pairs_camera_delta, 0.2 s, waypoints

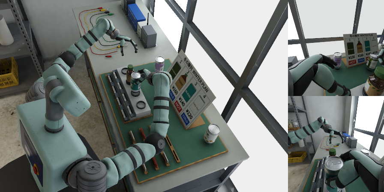R -43 -88 1249, -74 36 57, 11 -77 63, 48, tips 13 13 104, 17 76 107, 3 73 105. L -85 -252 1377, 24 96 14, -92 27 -27, 69, tips 13 2 105, 18 -80 105, 4 -80 105. Base. Camera 1089, 4 -63 -78

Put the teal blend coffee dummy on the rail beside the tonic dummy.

R: position x=+1 y=+0 z=+1 rotation rx=+0.1 ry=+0.3 rz=+0.1 grip=-15 thumb thumb_x=+0 thumb_y=+11 thumb_z=-2 index index_x=+0 index_y=+0 index_z=+0 middle middle_x=+0 middle_y=-11 middle_z=-2 | L: position x=+0 y=+0 z=+0 grip=-1 thumb thumb_x=+0 thumb_y=+0 thumb_z=+0 index index_x=+0 index_y=+0 index_z=+0 middle middle_x=+0 middle_y=+0 middle_z=+0 | base forward=+0 left=+0 turn_left=+0.0
